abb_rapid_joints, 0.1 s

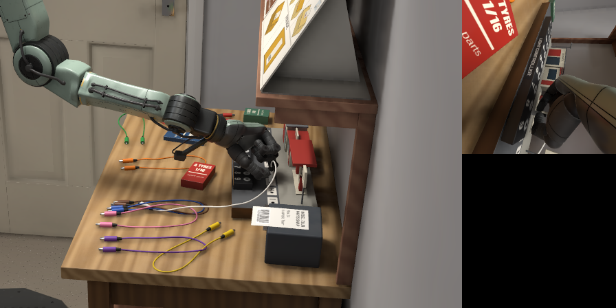R joints 21 11 72 48 -34 -123, 714 -167 53, 65 -48 -59, 59 81 0, 0, tips 21 42 128, 24 66 133, 8 54 76, -13 52 67. Torso joints 755. Camera 402 -1720 866, 12 89 -44, 99 -11 5
MoveAbsJ [21.3,11.4,72.2,47.8,-34.3,-122.6], vmax, fine, tool0;
g_MoveTo 0.0;
Set_thumb [21.2,42.4,128.4];
Set_index [24.5,65.7,132.7];
Set_middle [8.0,53.9,75.7];
Set_ring [-13.3,51.9,67.4];
Set_torso [755.0];

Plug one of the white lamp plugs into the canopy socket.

MoveAbsJ [21.4,11.7,70.3,49.2,-33.5,-124.5], vmax, fine, tool0;
Set_thumb [25.6,62.4,117.2];
Set_index [29.4,44.6,117.4];
Set_middle [8.0,53.9,75.6];
Set_ring [-13.3,51.9,67.3];
